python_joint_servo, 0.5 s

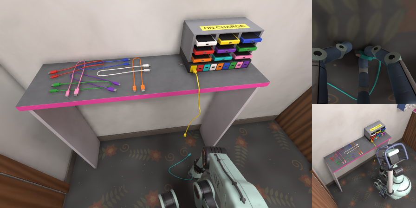R joints 22 112 49 -142 -9 -7, 297 -177 18, -1 1 -100, -61 79 1, 20, tips 0 -33 147, 10 4 148, -10 4 148. Torso joints 11. Base. Head -15 50. Camera 99 190 1253, 62 -17 -77, -26 -97 0
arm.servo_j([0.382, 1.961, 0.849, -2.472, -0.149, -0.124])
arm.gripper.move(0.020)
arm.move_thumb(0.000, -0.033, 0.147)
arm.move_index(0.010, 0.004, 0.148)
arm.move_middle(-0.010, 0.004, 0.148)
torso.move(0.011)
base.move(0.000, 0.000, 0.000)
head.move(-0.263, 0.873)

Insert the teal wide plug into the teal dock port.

arm.servo_j([0.398, 1.959, 0.853, -2.444, -0.151, -0.058])
arm.gripper.move(0.007)
arm.move_thumb(0.000, -0.032, 0.146)
arm.move_index(0.002, 0.007, 0.145)
arm.move_middle(0.000, 0.006, 0.144)
